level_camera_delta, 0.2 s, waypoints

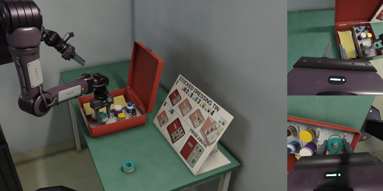R -207 783 1109, 0 100 0, -78 0 -63, 49. L -350 605 1404, 69 71 12, 18 0 -98, 24. Base. Camera 868, 0 51 86, 100 0 0

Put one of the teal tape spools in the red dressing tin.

R499511500500500500490 L500500500 B500500500
